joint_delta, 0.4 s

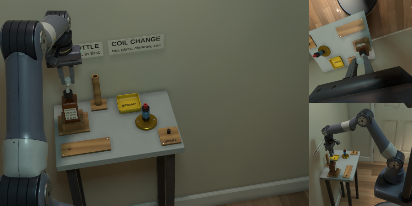R joints -3 43 67 0 70 -12, 592 28 217, -1 0 -100, -26 97 0, 21. Torso joints 543. Base. Camera -640 -400 1245, 74 8 -67, 9 -100 -2

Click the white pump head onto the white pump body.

R492511480505508511480 B500500500
